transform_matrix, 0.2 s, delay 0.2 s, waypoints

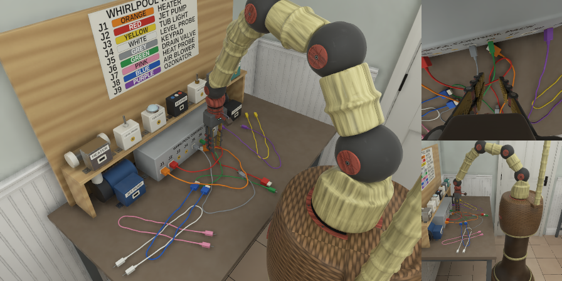R 535 -351 926, 1 0 -100, -41 -91 -1, 37. Base. Camera 147 568 1777, 31 -70 -64, -92 -40 -1
matrix: 0.913 -0.408 0.006 0.535 -0.408 -0.913 0.004 -0.351 0.004 -0.006 -1.000 0.926; gripper: 0.037
base: 0.000 0.000 0.000

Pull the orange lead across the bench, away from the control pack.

matrix: 0.908 -0.419 -0.001 0.492 -0.419 -0.908 -0.003 -0.413 0.000 0.003 -1.000 0.906
